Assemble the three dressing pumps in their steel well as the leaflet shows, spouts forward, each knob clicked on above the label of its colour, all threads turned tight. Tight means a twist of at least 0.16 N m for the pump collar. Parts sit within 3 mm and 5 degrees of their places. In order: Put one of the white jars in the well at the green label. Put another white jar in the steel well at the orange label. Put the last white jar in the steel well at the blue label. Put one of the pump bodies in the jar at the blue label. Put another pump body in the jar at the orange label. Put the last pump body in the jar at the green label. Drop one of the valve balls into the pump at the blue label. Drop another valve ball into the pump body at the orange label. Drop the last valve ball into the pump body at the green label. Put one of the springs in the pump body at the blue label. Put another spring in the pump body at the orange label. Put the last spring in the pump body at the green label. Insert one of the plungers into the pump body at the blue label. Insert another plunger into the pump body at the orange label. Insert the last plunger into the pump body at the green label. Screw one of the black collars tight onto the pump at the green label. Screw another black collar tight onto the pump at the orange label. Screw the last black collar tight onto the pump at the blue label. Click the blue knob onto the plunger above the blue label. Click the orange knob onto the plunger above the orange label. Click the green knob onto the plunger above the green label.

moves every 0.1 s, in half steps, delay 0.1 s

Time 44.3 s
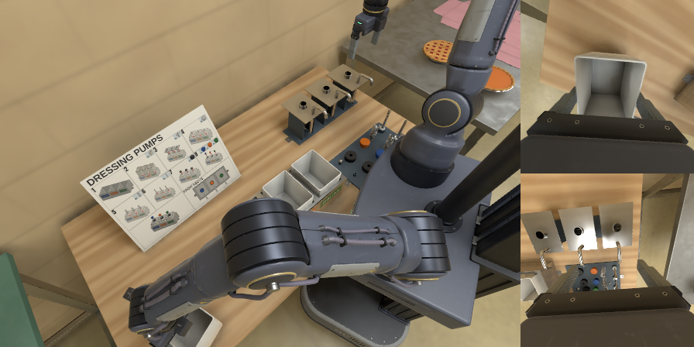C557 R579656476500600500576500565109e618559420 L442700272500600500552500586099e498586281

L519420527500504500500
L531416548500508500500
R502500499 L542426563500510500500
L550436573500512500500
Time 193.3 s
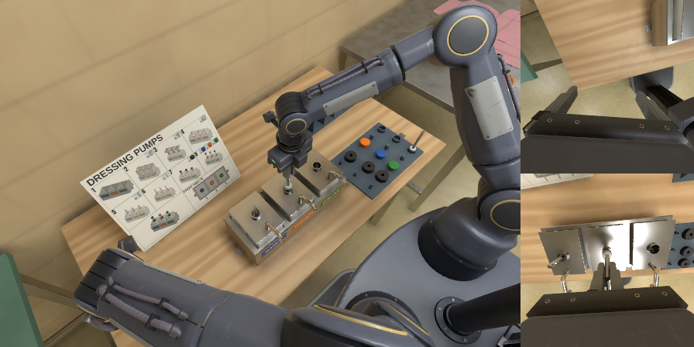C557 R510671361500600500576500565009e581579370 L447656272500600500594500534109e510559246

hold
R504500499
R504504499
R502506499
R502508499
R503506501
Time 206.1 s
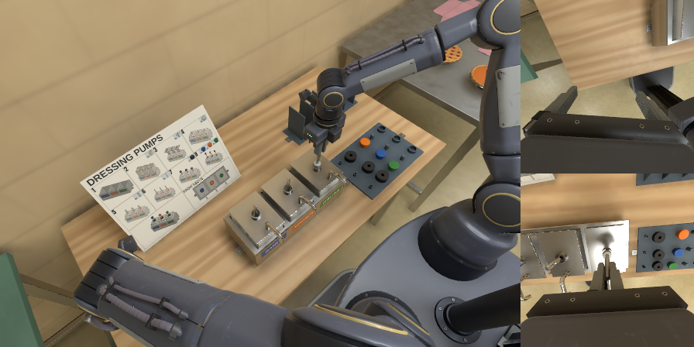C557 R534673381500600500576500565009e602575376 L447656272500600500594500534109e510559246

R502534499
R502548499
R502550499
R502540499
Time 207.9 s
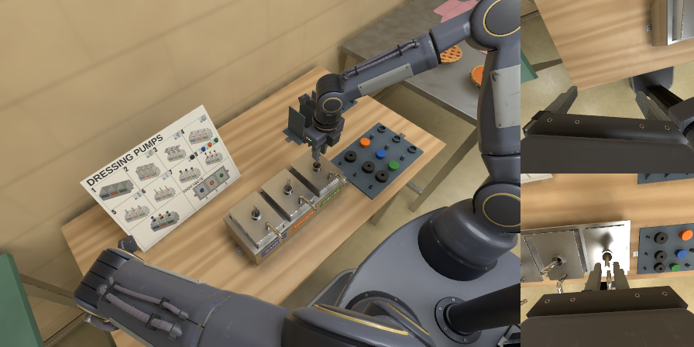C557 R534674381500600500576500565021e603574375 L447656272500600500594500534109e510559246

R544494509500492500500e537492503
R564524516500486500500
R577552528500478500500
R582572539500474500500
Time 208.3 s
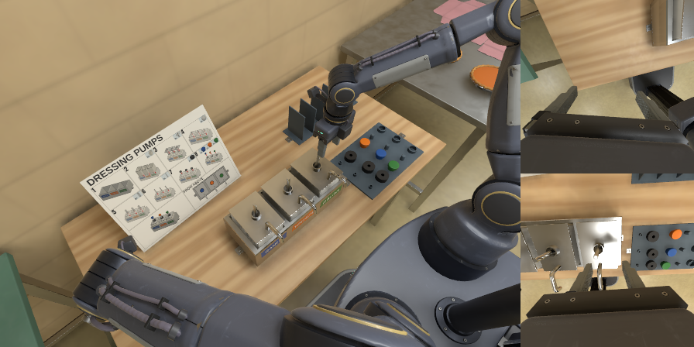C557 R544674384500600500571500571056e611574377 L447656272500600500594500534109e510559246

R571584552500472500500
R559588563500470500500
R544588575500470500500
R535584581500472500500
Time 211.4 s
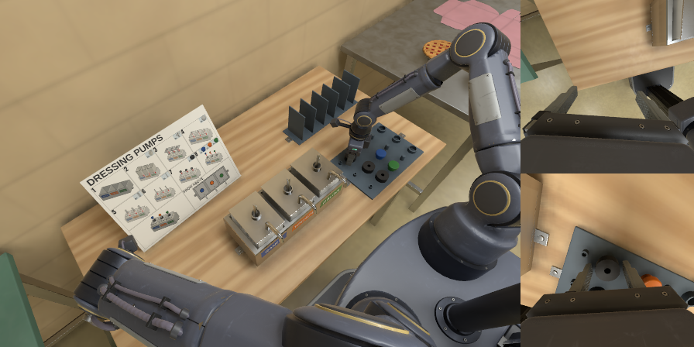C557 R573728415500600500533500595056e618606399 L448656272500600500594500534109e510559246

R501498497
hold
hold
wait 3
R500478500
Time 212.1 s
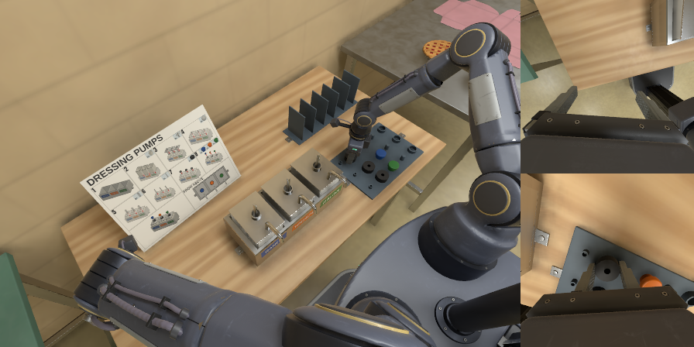C557 R573728415500600500533500595043e618606399 L447656273500600500594500534109e510559246

R499454498500496500500
R496426495500474500500
R492410490500450500500
R489402487500426500500e537454475
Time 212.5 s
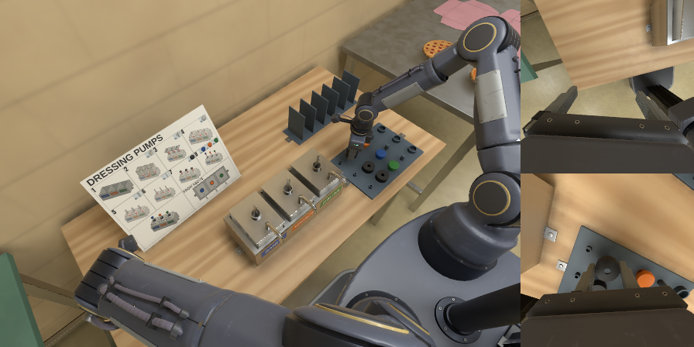C557 R572717415500600500521500598043e622597395 L447656273500600500594500534109e510559246

R488406485500412500500e536464477
R485408484500406500500e533468479
R483410483500404500500e526470479
R482410481500404500500e522474479
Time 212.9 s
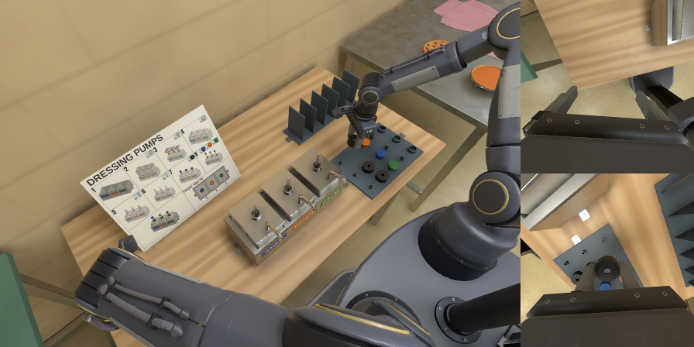C557 R569697412500600500460500591043e629590390 L448656273500600500594500534109e510559246

R481410479500402500500e518476480
R478412476500404500500e512478482
R474412476500404500500e507482484
R470414471500404500500e502486489
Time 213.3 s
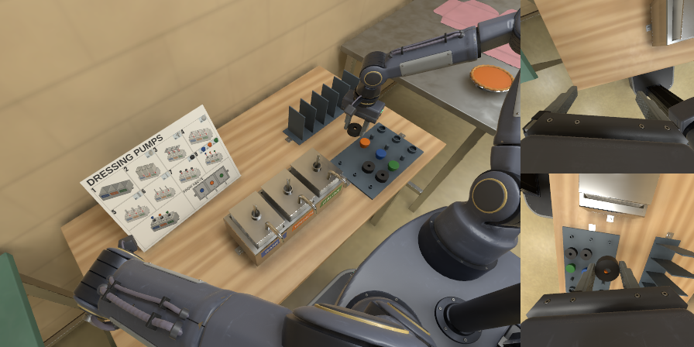C557 R565678408500600500410500544043e632585386 L448656273500600500594500534109e510559246

R463420465500402500500e493492494
R454434458500402500500e482500503
R446452448500406500500e468510512
R439468442500406500500
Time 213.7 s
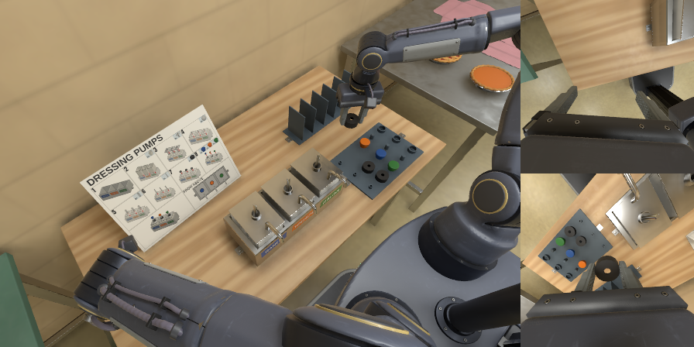C557 R556663400500600500403500475043e629584386 L448656272500600500594500534109e510559246

R434480440500402500500
R435494442500406500500
R436506441498412501500
R448532449500428500500
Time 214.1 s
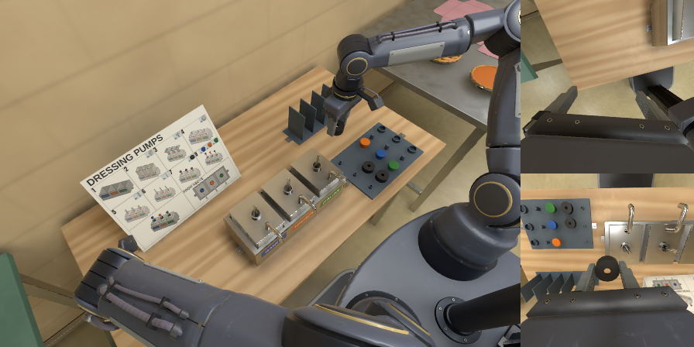C557 R542660388501600500441501419043e617589390 L447656273500600500594500534109e510559246

R459554460500444500500
R479564478501468502500e466546524
R492564490499486503500e482540520
R501554497e491530514
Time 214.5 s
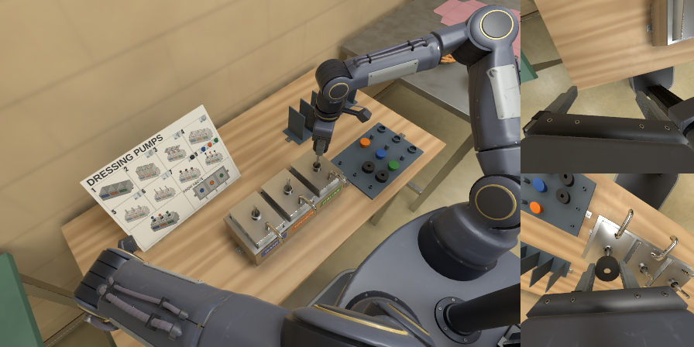C557 R534671381501600500473500404043e609598395 L447656272500600500594500534109e510559246

R502536499
R502516499
hold
hold
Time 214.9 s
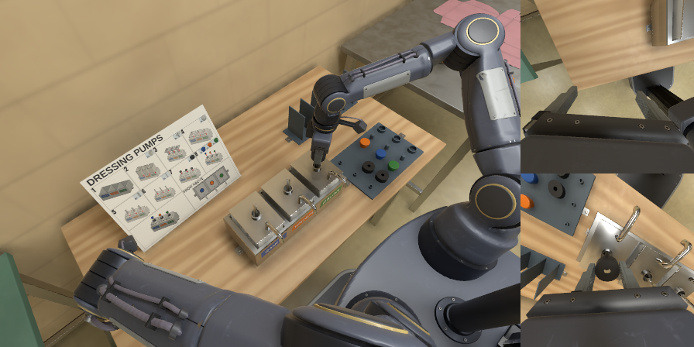C557 R534678381500600500473500404043e608600396 L447656272500600500594500534109e510559246

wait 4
R504500499
R506504500
R506508500
R504510499
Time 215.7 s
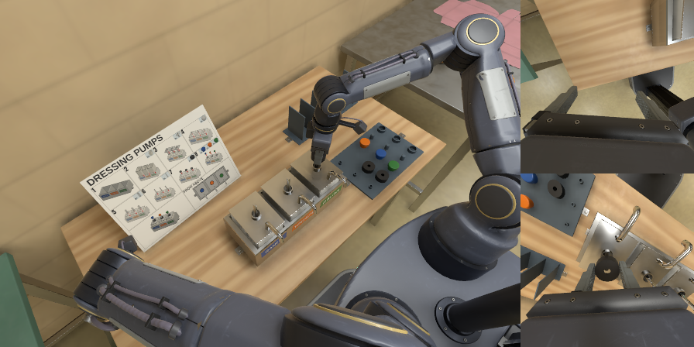C557 R534679381500600500473500404043e609600396 L447656272500600500594500534109e510559246

R502510499
R502510499
R502510499
R502510499
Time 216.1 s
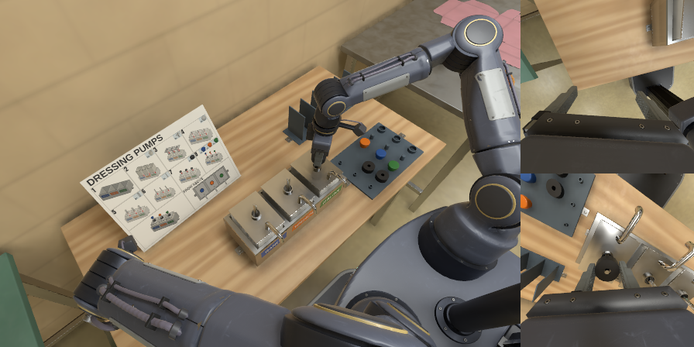C557 R534681381500600500473500404043e608601397 L447656272500600500594500534109e510559246

R502510499
R502510499
R502510499
R502510499
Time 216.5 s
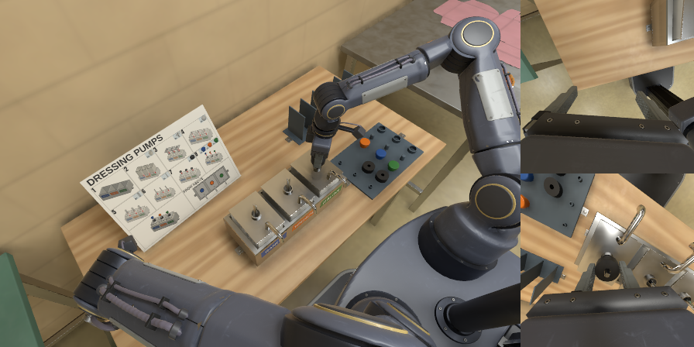C557 R534683381500600500473500404043e608602397 L447656272500600500594500534109e510559246

R502510499
R502510499
R502510499
R501510497
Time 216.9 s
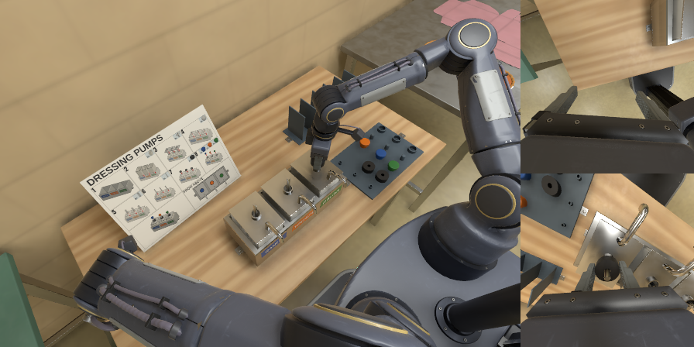C557 R534686381500600500473500404043e607604397 L447656272500600500594500534109e510559246

R501510497
R502510499
R502508499
R502508499
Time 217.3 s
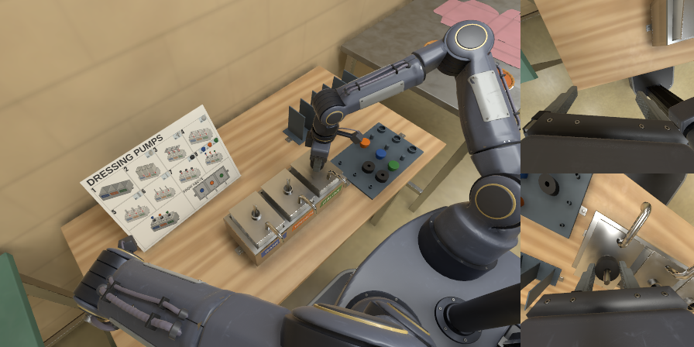C557 R534688381500600500473500404043e607605398 L447656272500600500594500534109e510559246

R502510499
R502510499
R502510499
R502508499
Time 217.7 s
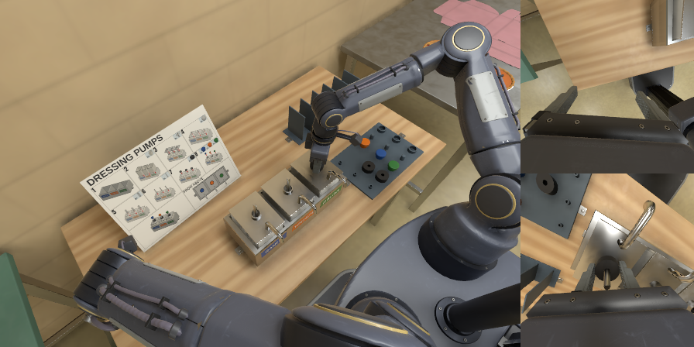C557 R534690381500600500473500404043e606606398 L447656272500600500594500534109e510559246

R502498499
R502498499500500500500
hold
hold
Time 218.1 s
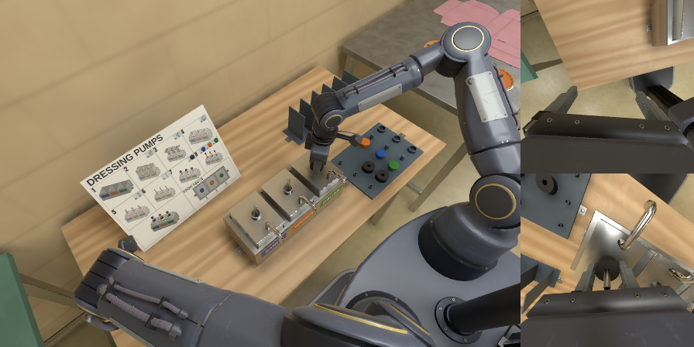C557 R534691381500600500473500404043e606605398 L447656272500600500594500534109e510559246

hold
hold
R502500499500528500500
R501500497500558500500
R501500497500586500500
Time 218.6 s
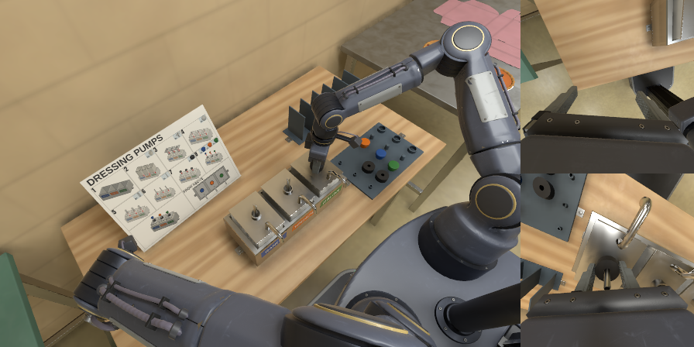C557 R534691381500600500454500411043e606604397 L447656272500600500594500534109e510559246

R501500497500602500500e493484492
R501500497500612500500
R502500499500612500500
R502500499500612500500e491480487
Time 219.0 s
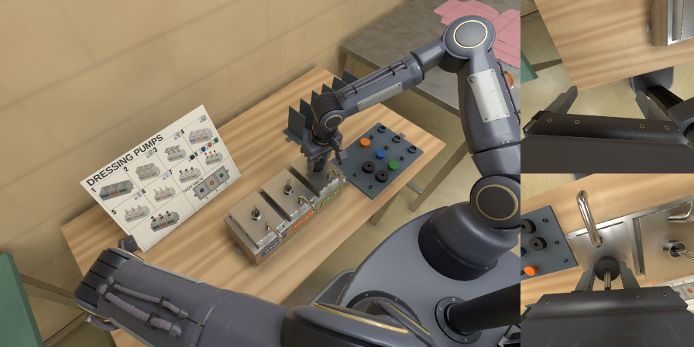C557 R534691381500600500409500459043e605601396 L447656273500600500594500534109e510558246

R502500499500612500500
R502500499499614498500
R502500499499614498500
R502500499500614500500e489480487
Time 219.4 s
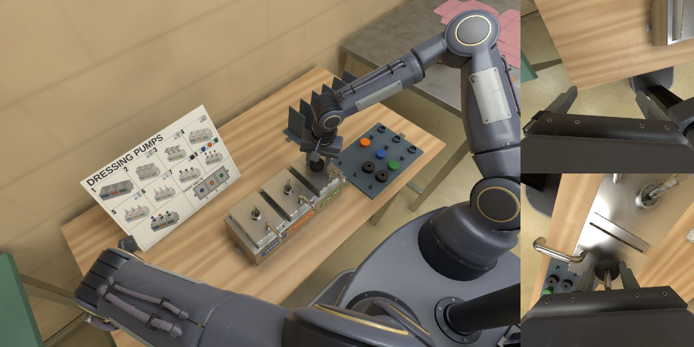C557 R534691381500600500412500547043e602594391 L447656272500600500594500534109e510559246

R502500499500614500500
R502500499500612500500
R502500499499614498500
R502500499500614500500e486482482
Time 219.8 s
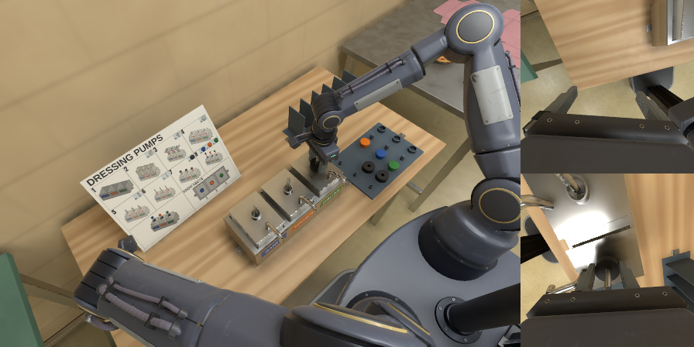C557 R534691381500600500474500597043e599589388 L447656272500600500594500534109e510558246

R502500499500614500500
R502500499498614501500
R502500499500614500500
R502500499500614500500
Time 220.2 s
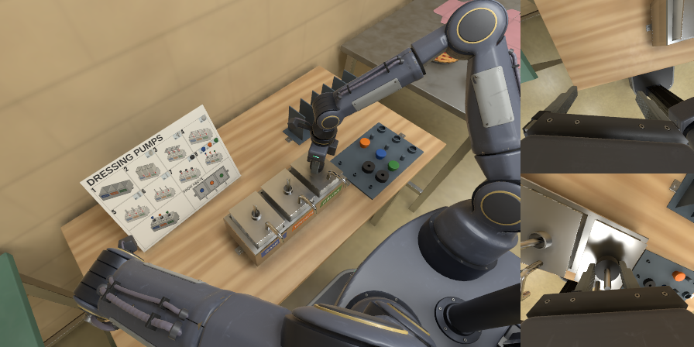C557 R534691381500600500553500585043e596584383 L447656272500600500594500534109e510559246

R502500499498614501500e486482480
R503500501500612500500
R502500499500614500500
R502500499500612500500e484484476
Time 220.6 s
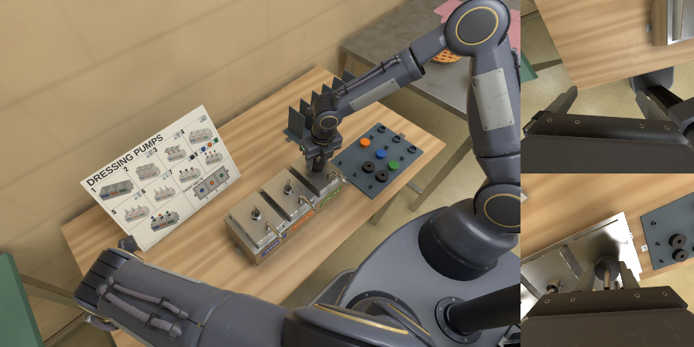C557 R534691381500600500598500518043e592580378 L447656272500600500594500534109e510558246

R502500499500614500500
R502500499500614500500
R504500499500612500500
R504500499500614500500e481486473
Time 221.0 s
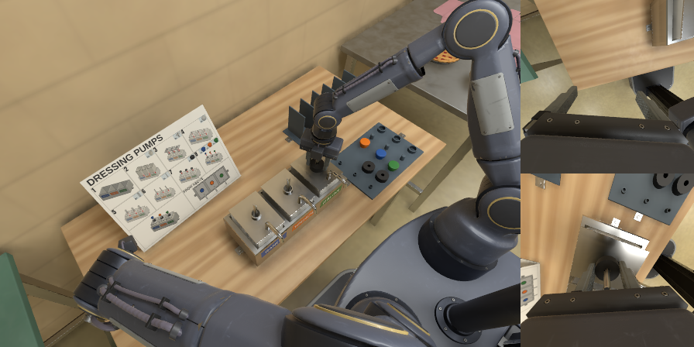C557 R534691381500600500580500440043e588577371 L447656272500600500594500534109e510559246

R502500499500612500500
R502500499500612500500
R502500499500608500500
R502500499500596500500e464486452
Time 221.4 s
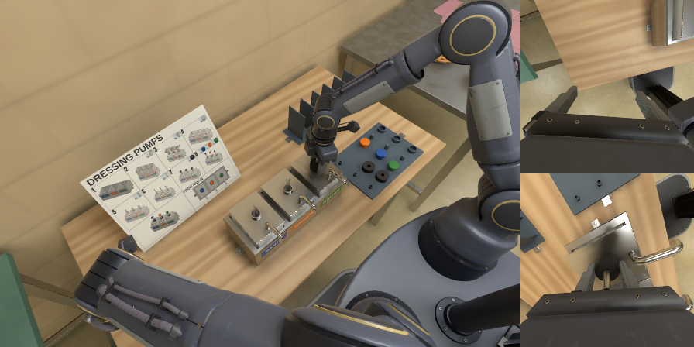C557 R534691381500600500511500401043e584574365 L447656272500600500594500534109e510559246

R502500499500574500510e460488447
R502500499500542500507
hold
hold
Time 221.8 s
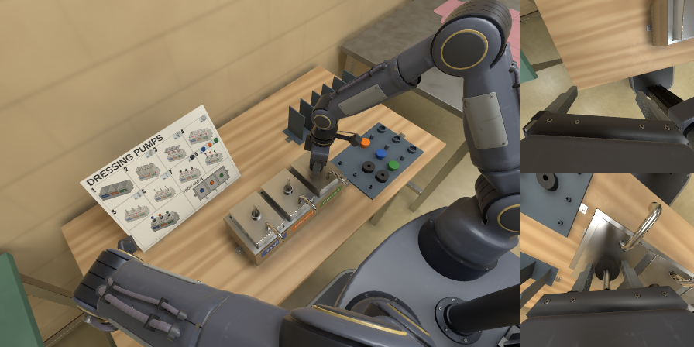C557 R534691381500600500476500403053e579572358 L447656272500600500594500534109e510558246

R504498500500494500500
R504498499500472500500e495500493
R502498499500444500500
R502500499500416500500
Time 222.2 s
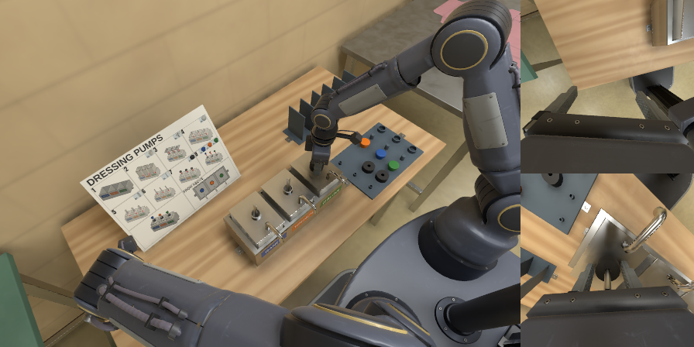C557 R534691381500600500496500400050e578572358 L447656272500600500594500534109e510559246

R503500501500398500500
R502498499501388502500
R502498499501386502500
R502498499500386500500
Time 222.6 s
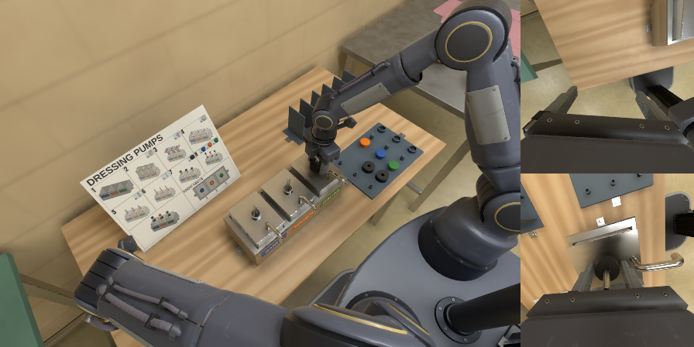C557 R534691381500600500567500426050e583573364 L447656272500600500594500534109e510559246

R502500499500386500500e523514538
R502500499500388500500
R504500500500388500500
R502498499500390500500
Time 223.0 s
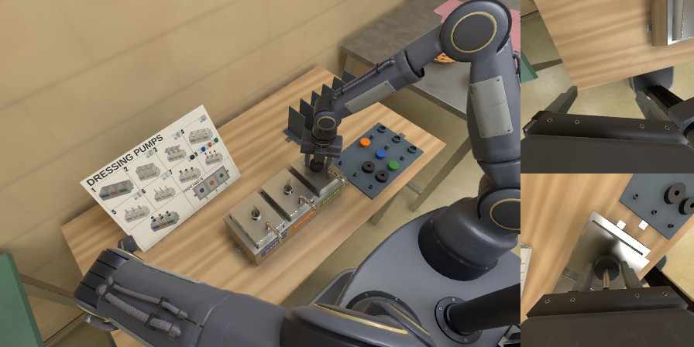C557 R534691381500600500600500499050e588576371 L447656272500600500594500534109e510558246

R502498499500386500500
R502500499500386500500e522522534
R502500499500386500500
R502500499500388500500
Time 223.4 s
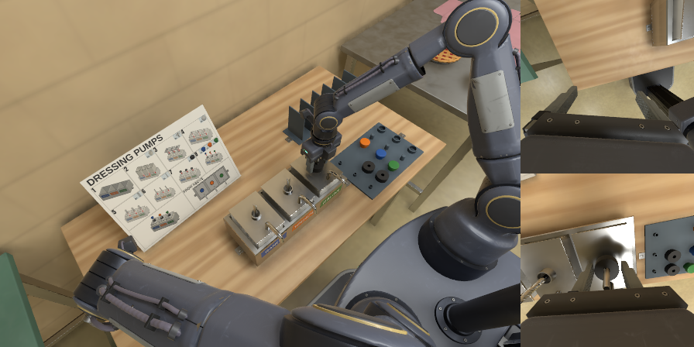C557 R534691381500600500569500572050e592580377 L447656272500600500594500534109e510559246

R502498499500386500500
R504498499500388500500
R502498499500388500500
R502500499500390500500e518528530
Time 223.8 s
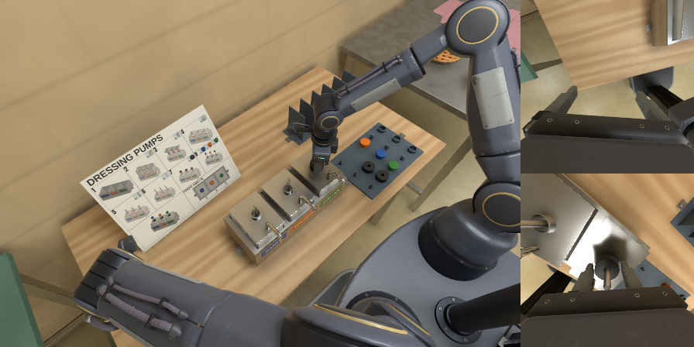C557 R534691381500600500494500600050e596584382 L447656272500600500594500534109e510559246

R502500499500388500500
R503500501500386500500
R502498499500386500500
R502498499500386500500
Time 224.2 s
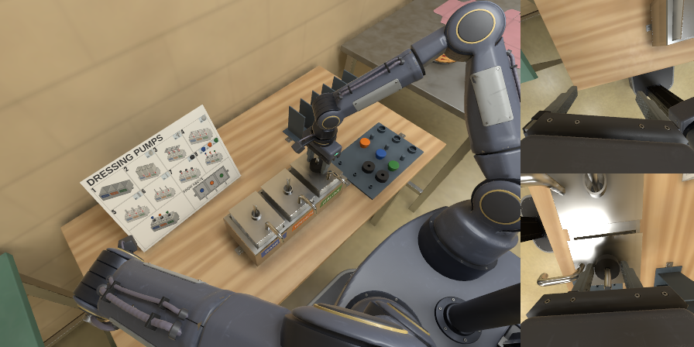C557 R534691381500600500430500571050e598588387 L447656272500600500594500534109e510559246

R502498499500388500500
R502500499500386500500e513530523
R502500499498386501500
R502500499500388500500
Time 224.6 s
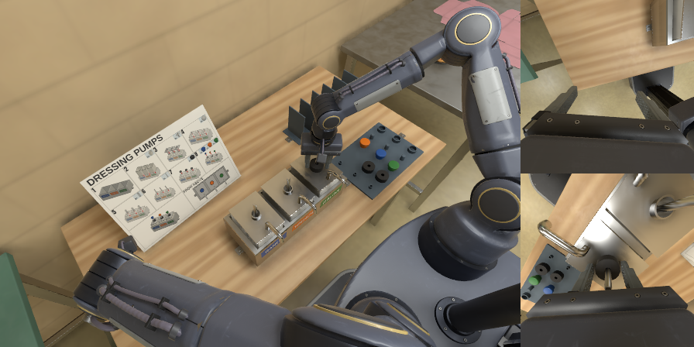C557 R534691381501600500401501486050e602595392 L447656272500600500594500534109e510559246

R502500499501388502500
R502498499501386502500
R502498499500390500500e511528517
R501498497500404500500e510536520
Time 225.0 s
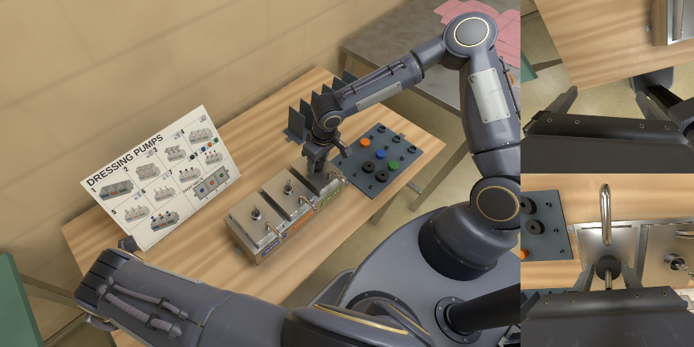C557 R534691381500600500441500419050e604599395 L447656272500600500594500534109e510559246

R503500501500426500500
R502500499500458500500
hold
hold
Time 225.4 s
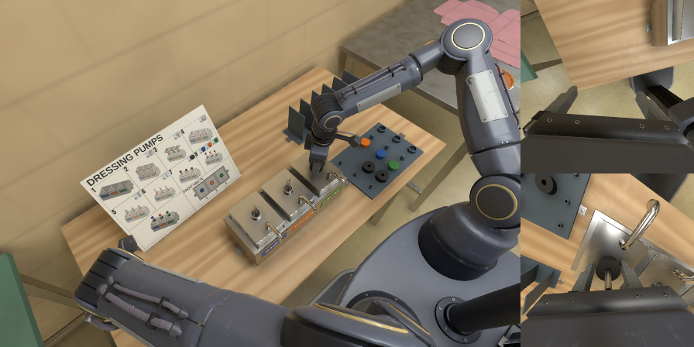C557 R534691381500600500473500404050e605603397 L447656272500600500594500534109e510558246

hold
R502498499500500500480
hold
hold
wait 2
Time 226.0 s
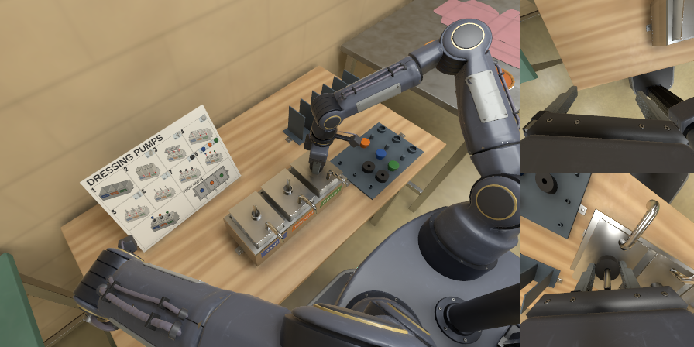C557 R534691381501600500473500404043e605603397 L447656272500600500594500534109e510558246

hold
R503500501500504500500
R502500499500528500500
R502500499500556500500e499494498
R502500499500584500500
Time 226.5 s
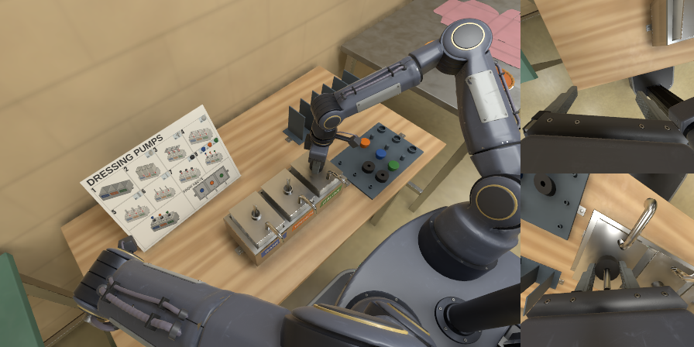C557 R534691381501600500466500406043e604602396 L447656272500600500594500534109e510558246

R502500499500602500500
R502500499500612500500e493478488
R503500501500612500500
R503500501500616500500
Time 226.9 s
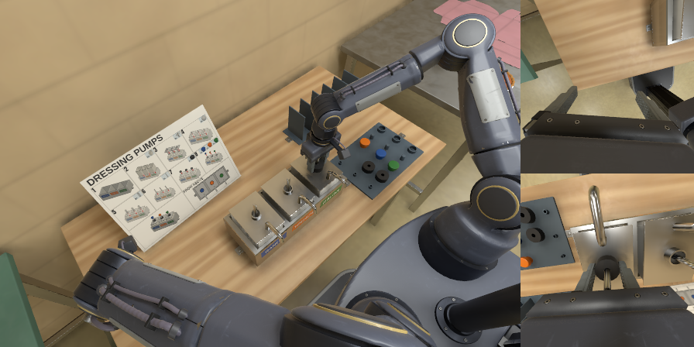C557 R534691381500600500409500458043e603597394 L447656272500600500594500534109e510558246

R502500499500614500500e490478485
R502500499500614500500
R504500499500612500500
R504500499500612500500e487478483
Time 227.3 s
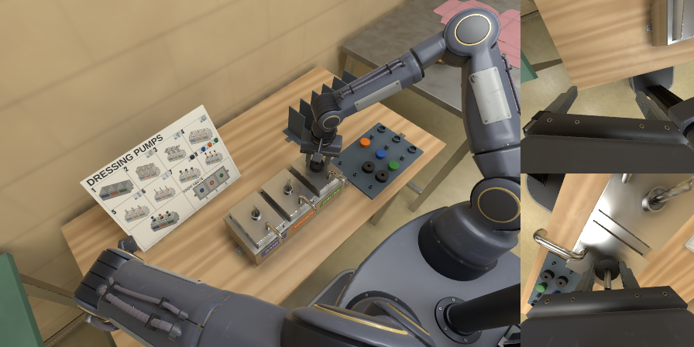C557 R534692381500600500408500538043e600592390 L447656272500600500594500534109e510559246

R504500499500614500500
R504500499500616500500
R504500499500614500500e486480480
R504500499500614500500
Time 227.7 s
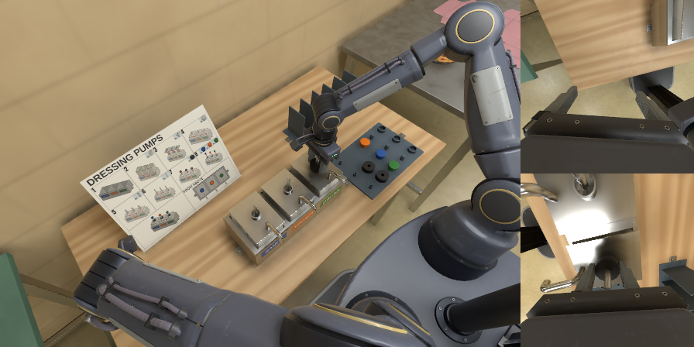C557 R534692381500600500465500594043e598587386 L447656272500600500594500534109e510558246

R502500499500614500500
R502500499499614498500
R502500499499616498500
R502500499500614500500e483484479
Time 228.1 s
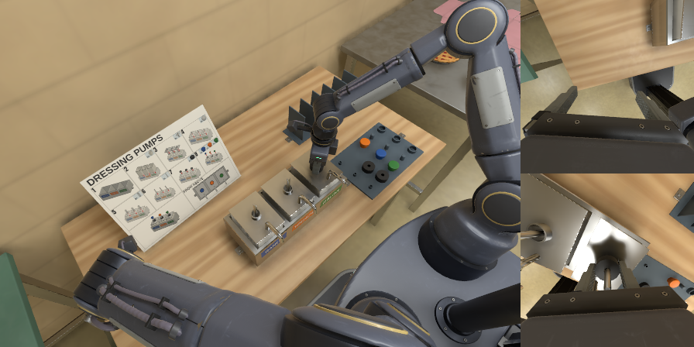C557 R534692381500600500545500589043e594582380 L447656272500600500594500534109e510559246

R502500499500612500500
R502500499500614500500
R502500499500614500500
R502500499500614500500
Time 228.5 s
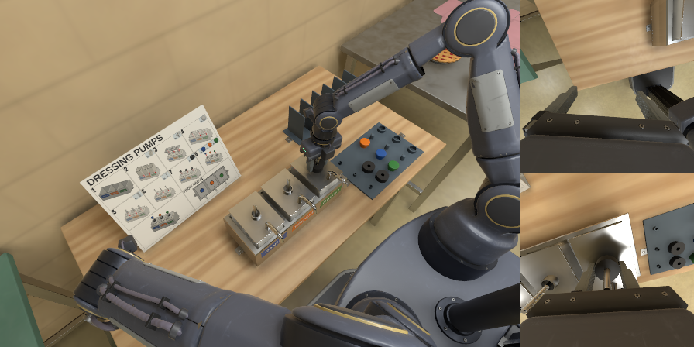C557 R534692381500600500596500528043e590579375 L447656272500600500594500534109e510559246

R502500499500614500500e480488476
R502500499500614500500
R502500499500612500500
R502500499500614500500
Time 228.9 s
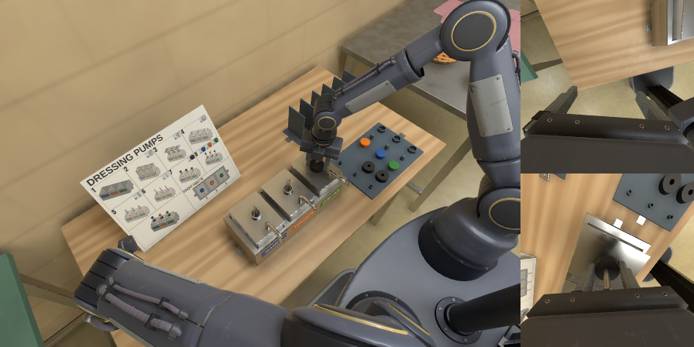C557 R534692381500600500586500449043e586575369 L447656272500600500594500534109e510558246

R502500499500612500500
R502500499500612500500
R502500499500612500500
R502500499500594500500e470494462
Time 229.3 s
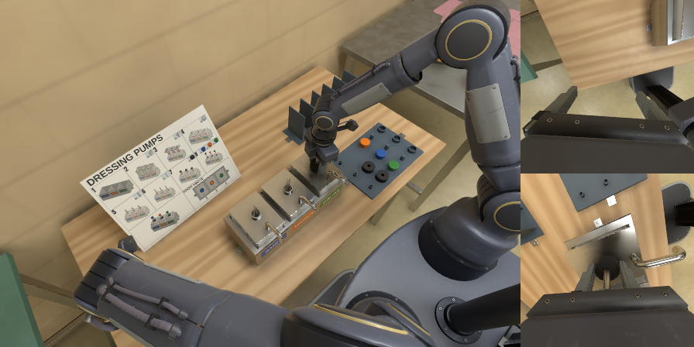C557 R534692381500600500521500402043e580573361 L447656272500600500594500534109e510558246

R502500499500574500510e466496457
R502500499500542500507
R502500499500516500500
hold
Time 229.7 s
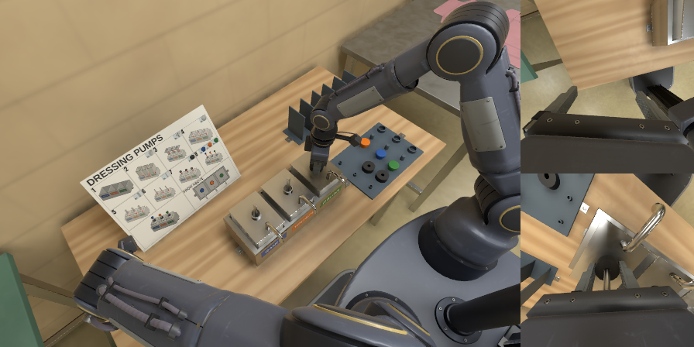C557 R534692381500600500477500403052e576572355 L447656272500600500594500534109e510558246

R503498501500494500500
R502498499500472500500e496500495
R502498499500444500500
R502500499500416500500
